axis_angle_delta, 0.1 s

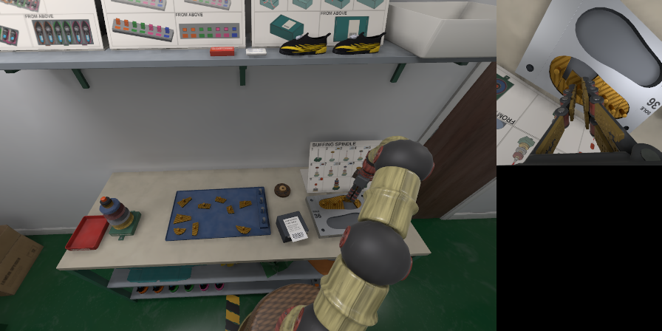R 474 -539 94, 0 2 -100, -44 90 2, 10. Base. Camera 55 158 951, 67 -21 -72, -30 -95 0

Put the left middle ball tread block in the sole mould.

position: -0.4 -0.9 -0.3; rotation: -0.19 -0.08 0.98 3.1; gripper: 0.7
base: 0.0 0.0 0.0
